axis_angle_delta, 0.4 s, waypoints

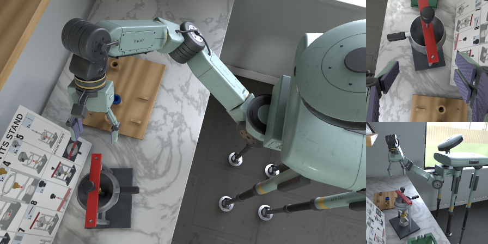R 659 219 353, -5 50 -86, 99 10 0, 80. Base. Camera 428 382 1045, 4 -34 -94, -97 -26 5

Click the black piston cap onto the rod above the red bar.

done
